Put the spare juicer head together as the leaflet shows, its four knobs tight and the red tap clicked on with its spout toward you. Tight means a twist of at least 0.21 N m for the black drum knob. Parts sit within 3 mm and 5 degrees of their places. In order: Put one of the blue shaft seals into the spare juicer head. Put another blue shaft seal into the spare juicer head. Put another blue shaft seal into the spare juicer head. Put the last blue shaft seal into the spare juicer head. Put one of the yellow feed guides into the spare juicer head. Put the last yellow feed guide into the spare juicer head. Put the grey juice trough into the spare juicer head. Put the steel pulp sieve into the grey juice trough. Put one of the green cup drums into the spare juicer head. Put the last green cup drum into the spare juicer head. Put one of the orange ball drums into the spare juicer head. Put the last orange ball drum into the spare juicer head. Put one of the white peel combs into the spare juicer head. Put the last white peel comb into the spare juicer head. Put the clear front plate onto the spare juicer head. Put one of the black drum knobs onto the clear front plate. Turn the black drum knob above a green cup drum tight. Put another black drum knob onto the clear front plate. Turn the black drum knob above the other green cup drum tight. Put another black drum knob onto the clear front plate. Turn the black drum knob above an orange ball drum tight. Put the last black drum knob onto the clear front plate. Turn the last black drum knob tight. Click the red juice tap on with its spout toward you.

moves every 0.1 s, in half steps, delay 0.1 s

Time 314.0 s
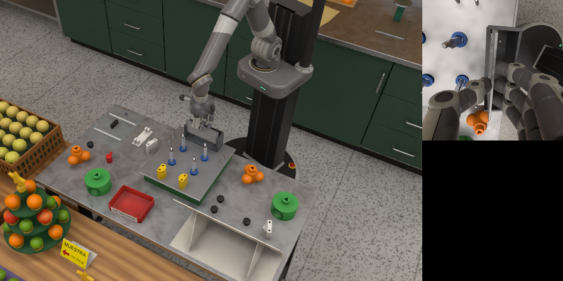C545 R502843611505600508546490588000t500488675i530510677m500509677r470508678e542706662

R500528500
R500520500
R501514501
hold
hold
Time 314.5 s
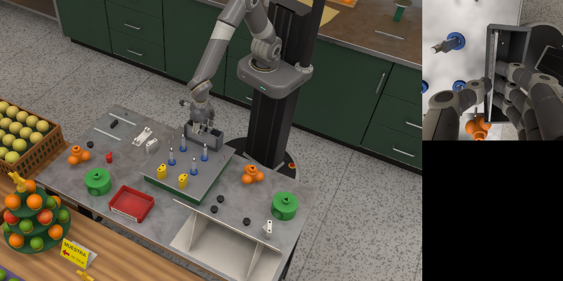C545 R502849611505600508546490588000t500488675i530510677m500509677r470508678e540708659

R500498500
hold
R500500500t500517492i500491496m500490496r500490496
Rt500506498i500497499m500497499r500496499
R500502500t500499500i500501500m500501500r500501500
Rt500498500i500502500m500502500r500502500
Rt500497500i500503500m500503500r500503500
Rt500496499i500504499m500504499r500504499
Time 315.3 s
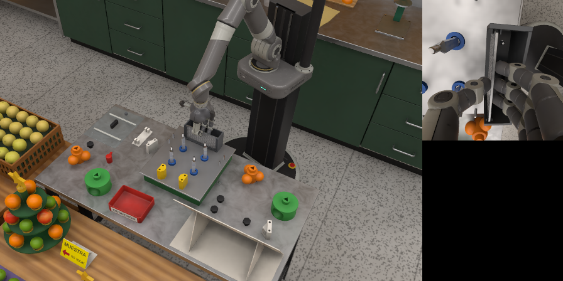C545 R502849611505600508546491588002t500485675i530512678m500511678r470510679e540708659

Rt500494500i500505500m500505500r500507499
Rt500496500m500505500
R500496500t500496501i500505501m500505501r500506500
R500474500t500489501i500512501m500512501r500512501
R497448500500496500500t500483500i500518500m500518500r500517500
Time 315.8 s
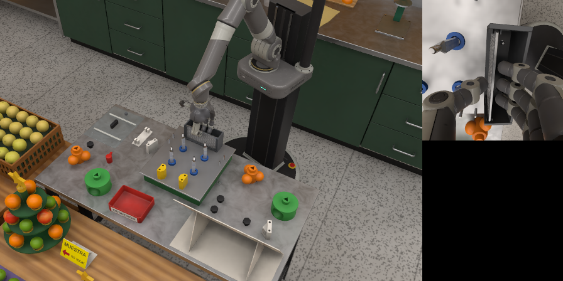C545 R502848611505600508546490588014t500480675i530518678m500518678r470518678e541707660

R479432498499478501500i500515500r500515500
R456432495499456501500t500490500
R436458492499438499500e477502517
R425490489499428499500m500501500e456516503
R420506489497422500500e451524498
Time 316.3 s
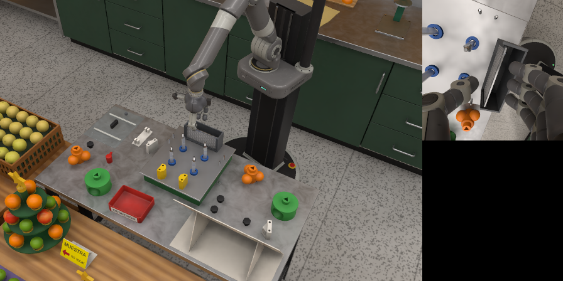C545 R491834610502600508510492599047t500464676i530534678m500535678r470534678e539706666

R421510490497422500500e449524499
R424510490496422499500
R422510489496422499500
R421512490496422499500
R421510490496422499500
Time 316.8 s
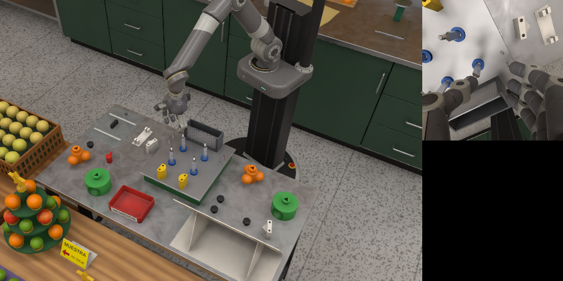C545 R469836607498600504439496579047t500464676i530534678m500535678r470534678e524714666

R421510490496424499500
R421510490497424500500
R421512490497422500500
R422516489497422497500e439558509
R424528490499424496500e436570503
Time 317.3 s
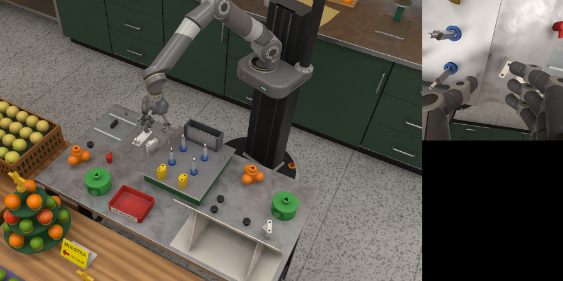C545 R447839604499600501401499516047t500464676i530534678m500535678r470534678e507728667

R428546492499430499500e443574496
R451562492500448500500e455566491
R470568495500468500500
R486560497499486501500
R497546500
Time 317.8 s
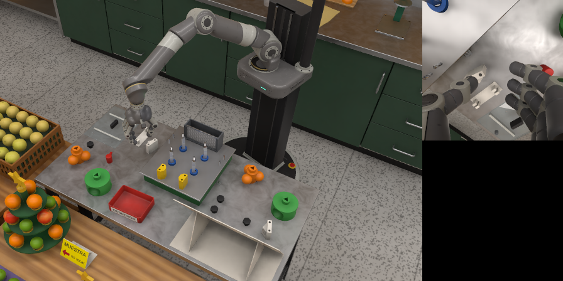C545 R432854603502600501406502467047t500464676i530534678m500535678r470535678e496745665

R501522499
R501506499
hold
hold
hold
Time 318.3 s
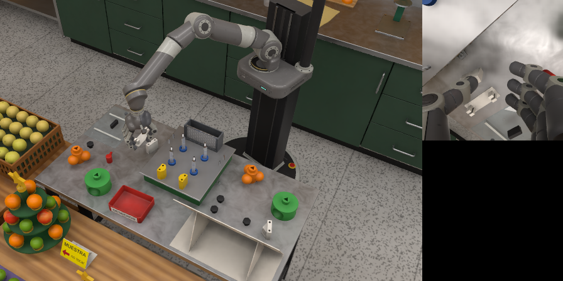C545 R432859603501600500406501467047t500464676i530534678m500535678r470535678e495746665

R500498500500498500500 B507500500
B519500500
B531500500
B542500501
R500502500 B551500501
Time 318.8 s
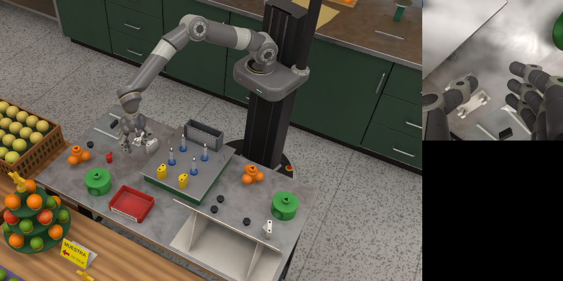C545 R424858594500600500406500466047t500464676i530534678m500535678r470535678e486746656

B558500501
B561500501
B561500501
B559500501
B553500501
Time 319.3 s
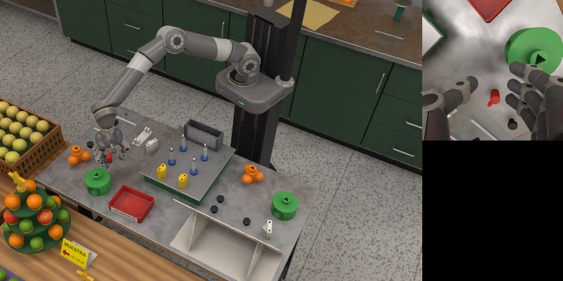C545 R401859569501600500406501466047t500464676i530534678m500535678r470535678e464746632

B545500500
B535500500
B523500500
B510500500
hold
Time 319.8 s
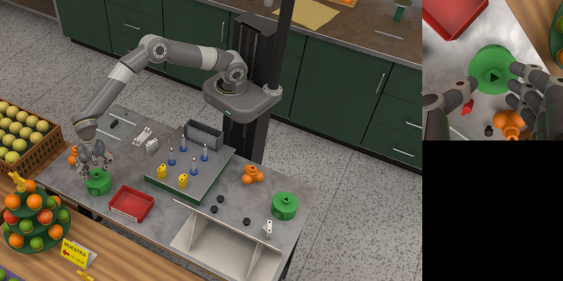C545 R389859557501600500406501466047t500464676i530534678m500535678r470535678e452746620

hold
hold
hold
R497522503
R496544504500502500500
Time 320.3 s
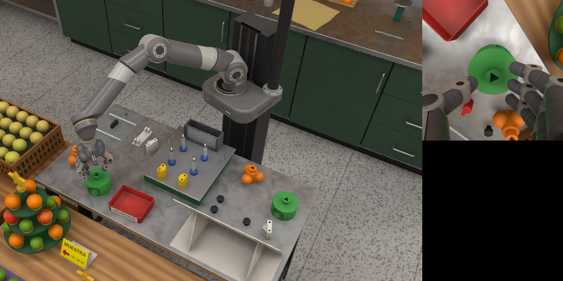C545 R390860558501600500406501466047t500464676i530534678m500535678r470535678e452747620

R496548501
R497534500
R499516501500500503500
hold
hold
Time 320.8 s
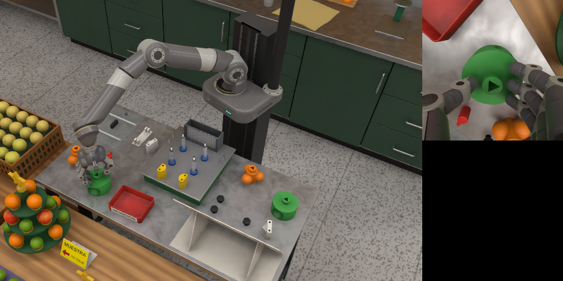C545 R389868558500600500406500467047t500464676i530534678m500534678r470534678e450751619

Rt500504500i500496500m500496500r500496500
Rt500512500i500489500m500488500r500488500
Ri500489500
Rt500512500i500489500m500488500r500488500
Rt500501499i500501500m500500499r500501500
Rt500505497i500501499m500498498r500501499
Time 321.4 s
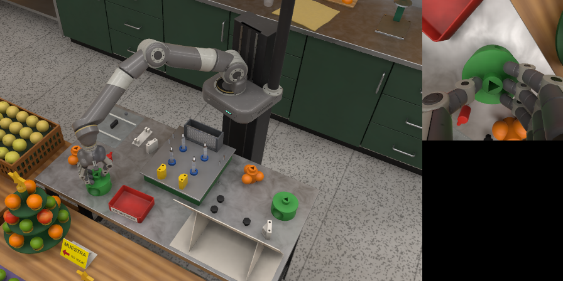C545 R389868558500600500406500467030t500472677i530523678m500526679r470522678e450751619

Rt500510495i500499498m500495497r500500498
Rt500512496r500497498
Rt500512497i500496499m500492499r500496499
Ri500497500
Rt500510497m500491498
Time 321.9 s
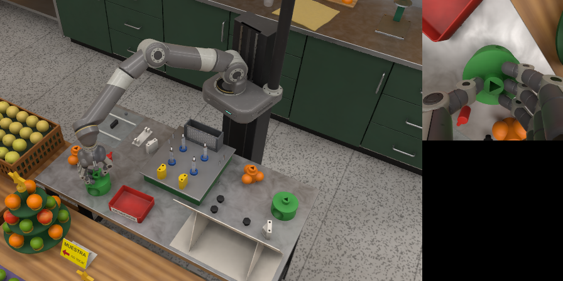C545 R389868558500600500406500467029t500475675i530521676m500527678r470520676e450751619

Rt500510497i500498500m500489498r500498500
Ri500498500r500498500
R500498500
R501474501
R508446503
R531420509500504500500t500510497i500499500m500486496r500498500
R555408517500506500500
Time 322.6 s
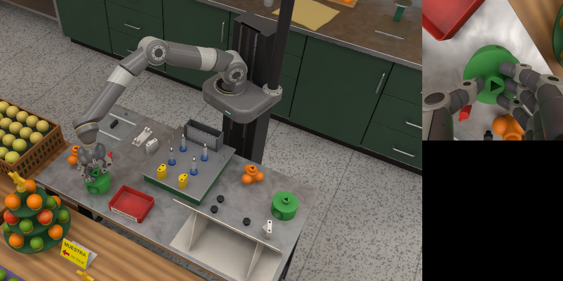C545 R391860558500600500406500467029t500476675i530519676m500528679r470518676e454743621

R579416524500508500500e552406539
R597432529500510500500
R604440530500512500500
R603442529500512500500
R603442529501512499500
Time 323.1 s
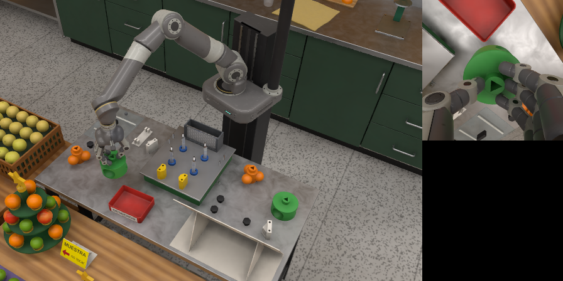C545 R415840565498600499403498476029t500476675i530518676m500528679r470516676e472717631

R603442532501512499500
R603442532501512499500
R604442530500510500500
R603442529500510500500
R603442529501512499500
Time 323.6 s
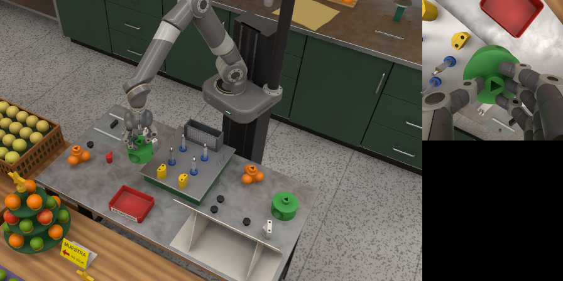C545 R443825573496600499401496487029t500476675i530518676m500528679r470516676e500700639

R601444530501512499500
R596452527501510499500t500510497i500499500m500484496
R576484521501508499500
R552518514500506497500
R525532506
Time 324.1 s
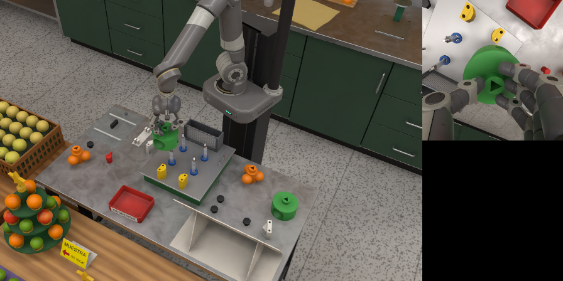C545 R467816580495600500400495496029t500476675i530517676m500528679r470516676e524694645

R507528502
R500516500
R500504500
hold
hold
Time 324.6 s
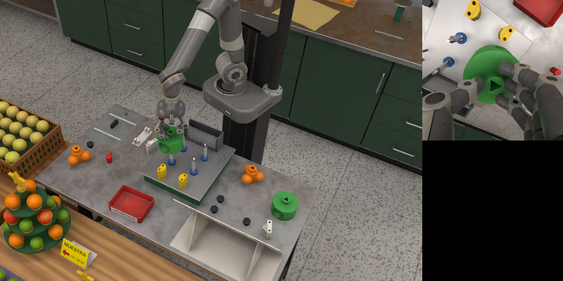C545 R469821581496600500400496497028t500476675i530517676m500528679r470516676e521694644

R503512500501500501500
R504530499
R504540499501498501500
R503544500
R501550501e452510488
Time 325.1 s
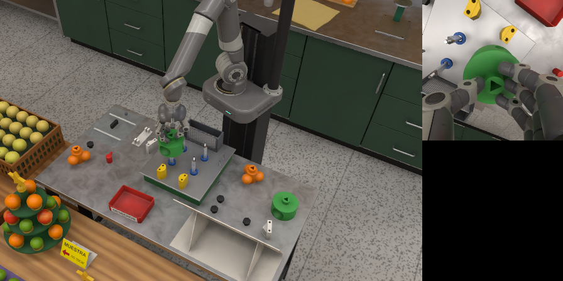C545 R470828580495600501400495496028t500476675i530517676m500528679r470516676e515695641

R499554501e448512486
R499554501
R500552500
R500542500
R500532500
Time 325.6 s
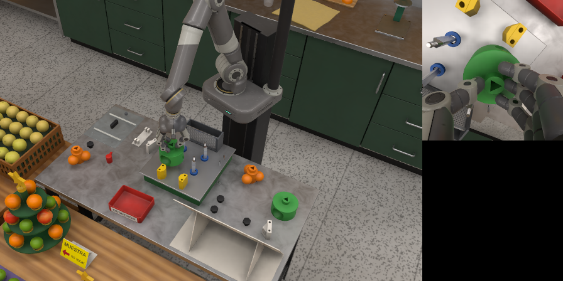C545 R470844581496600501400496496028t500476675i530517676m500528679r470516676e501699636

R501516501i500499500m500484495r500499500
R501504501
hold
hold
R500500500t500505499m500491498
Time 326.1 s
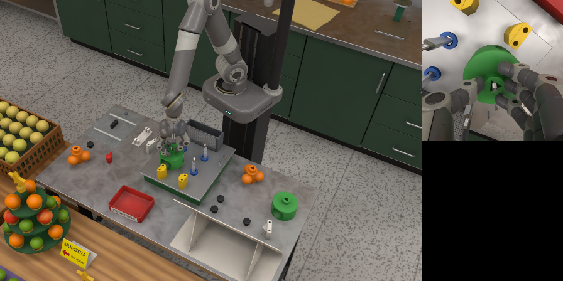C545 R470847581495600501400495496028t500476675i530516676m500528679r470515676e500700635

Rt500501500m500499500
R500500500t500499500i500502500m500502500r500502500
Rt500497499i500504500m500503499r500504500
Rt500496499i500505500m500503499r500505500
Rt500491500i500511501m500506499r500512501
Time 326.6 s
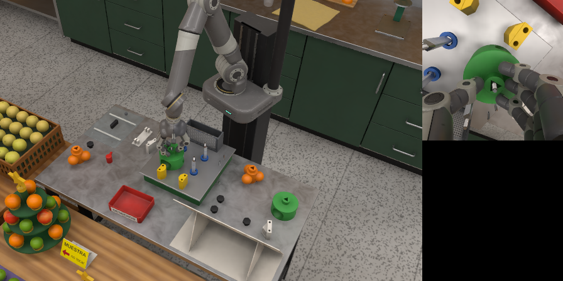C545 R470847580495600501400495496034t500473675i530519676m500531679r470518676e500700635

Ri500512501m500504499r500512501
R500498500t500497501i500508502m500499500r500508502
R503474500t500495500i500508501m500501500r500508501
R507448499i500506501m500501500r500506501
R536438488500496500500
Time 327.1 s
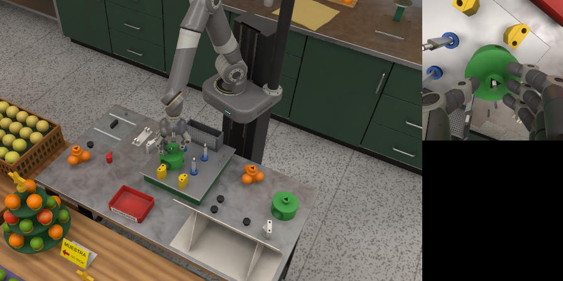C545 R471841580495600501400495496045t500465676i530532678m500534678r470532678e505698638

R568446473501492499500t500498500
R594472462501490499500
R608500460500488497500
R612512458500488497500
R611514457500486497500
